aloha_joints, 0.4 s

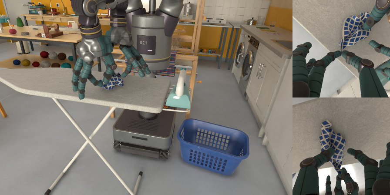R joints -12 51 -1 107 -51 27 -20, 677 -35 962, 14 0 -99, 20 98 3, 49, tips 0 -40 232, 37 164 206, 0 37 235, -37 164 207. L joints -8 88 24 29 -40 86 -14, 823 -60 964, -24 1 -97, -74 64 19, 0, tips 0 16 233, 37 -124 232, 0 -11 236, -37 -124 232. Torso joints 246. Camera 1642 345 1340, -87 -19 -46, -23 97 3
[-0.143, 1.528, 0.412, 0.512, -0.690, 1.509, -0.240, 0.00, 0.000, 0.016, 0.233, 0.037, -0.124, 0.232, 0.000, -0.011, 0.236, -0.037, -0.124, 0.232, -0.217, 0.896, -0.011, 1.865, -0.897, 0.466, -0.352, 0.24, 0.000, -0.040, 0.232, 0.037, 0.164, 0.206, 0.000, 0.037, 0.235, -0.037, 0.164, 0.207, 0.246]

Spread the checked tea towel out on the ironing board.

[-0.140, 1.520, 0.412, 0.532, -0.690, 1.500, -0.232, 0.00, 0.000, -0.011, 0.219, 0.037, -0.124, 0.232, 0.000, 0.031, 0.212, -0.037, -0.125, 0.232, -0.216, 0.896, -0.011, 1.865, -0.897, 0.466, -0.352, 0.25, 0.000, -0.041, 0.232, 0.037, 0.164, 0.206, 0.000, 0.038, 0.235, -0.037, 0.164, 0.206, 0.246]
